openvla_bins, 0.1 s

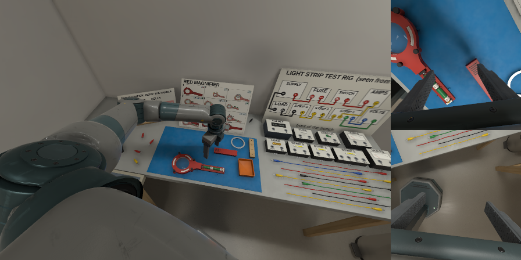R 573 194 261, 0 64 77, 84 42 -35, 128. L 87 106 813, 0 65 76, 62 -59 51, 91. Base. Head 33 50. Camera 756, 0 -64 -77

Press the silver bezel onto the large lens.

128 128 128 128 128 128 255 147 120 134 128 122 120 182 128 128 128 128 128
